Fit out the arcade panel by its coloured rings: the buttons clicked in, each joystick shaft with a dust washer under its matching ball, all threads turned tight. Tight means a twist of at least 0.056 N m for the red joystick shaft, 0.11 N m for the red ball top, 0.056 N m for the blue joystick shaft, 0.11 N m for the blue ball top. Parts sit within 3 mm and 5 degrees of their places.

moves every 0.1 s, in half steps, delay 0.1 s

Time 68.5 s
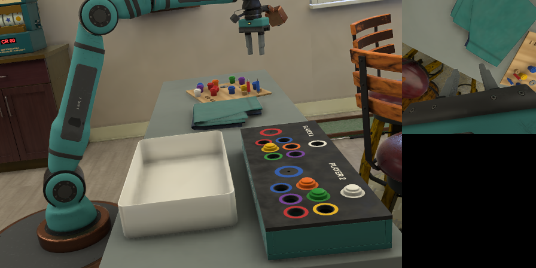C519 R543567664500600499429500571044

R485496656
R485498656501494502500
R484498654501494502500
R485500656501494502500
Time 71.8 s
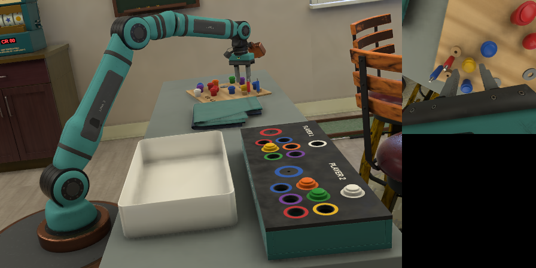C519 R535611745500600500420500560044

R499530498
hold
R498510497
hold
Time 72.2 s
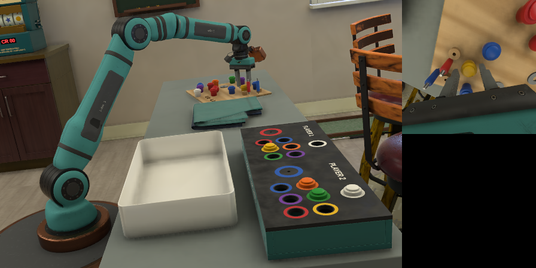C519 R535615745500600500420500560044

R499498498
hold
R499496498500500500460
R499496498500500500460
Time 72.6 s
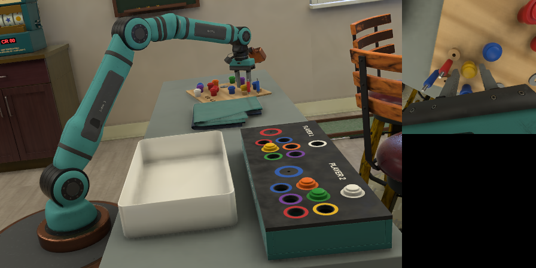C519 R535616745500600500420500560044

R499496498500500500460
R499496498500500500490
R499482498500500500490
R499456498500500500490
R498418497
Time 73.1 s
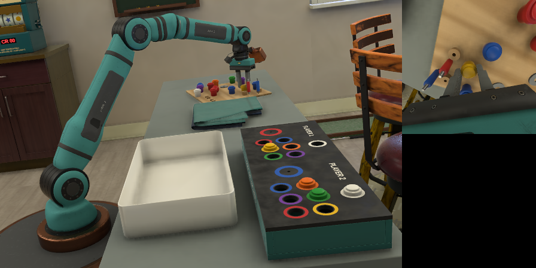C519 R535616745500600500420500560034

R497384495
R498372475500502500500
R499382441
R502410401500504500500
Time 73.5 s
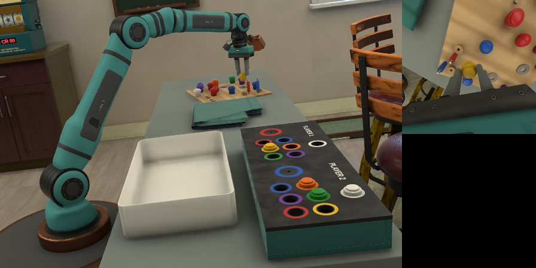C519 R535600744500600500420500560034

R501442370500504500500
R502470353500506500500
R501486349
R502494346500504500500
